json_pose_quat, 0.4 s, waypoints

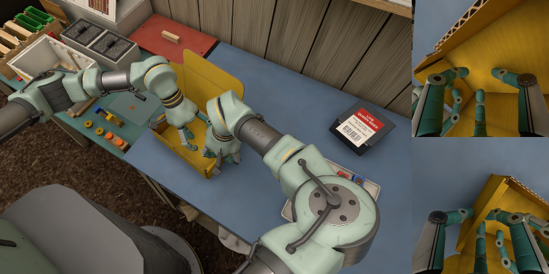R 516 -68 846, 1 9 -100, 10 99 9, 17, tips 0 -22 144, 11 8 142, -12 8 142. L 524 22 831, -5 -46 -88, 9 88 -47, 49, tips 0 31 146, 28 -16 147, -29 -17 146. Base. Camera 265 -237 1524, 35 31 -88, 58 -81 -5
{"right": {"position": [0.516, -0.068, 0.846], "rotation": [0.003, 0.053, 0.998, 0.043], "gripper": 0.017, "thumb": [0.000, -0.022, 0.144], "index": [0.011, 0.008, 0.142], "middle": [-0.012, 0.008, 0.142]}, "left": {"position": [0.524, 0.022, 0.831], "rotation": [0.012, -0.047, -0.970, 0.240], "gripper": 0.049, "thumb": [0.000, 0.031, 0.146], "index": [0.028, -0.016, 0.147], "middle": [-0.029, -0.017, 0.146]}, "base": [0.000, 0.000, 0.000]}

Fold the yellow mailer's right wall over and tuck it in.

{"right": {"position": [0.516, -0.073, 0.844], "rotation": [0.003, 0.053, 0.998, 0.020], "gripper": 0.000, "thumb": [0.000, -0.010, 0.140], "index": [0.001, 0.000, 0.137], "middle": [-0.001, 0.000, 0.137]}, "left": {"position": [0.523, 0.022, 0.823], "rotation": [0.014, -0.046, -0.969, 0.242], "gripper": 0.058, "thumb": [0.000, 0.045, 0.149], "index": [0.029, -0.016, 0.146], "middle": [-0.028, -0.017, 0.147]}}
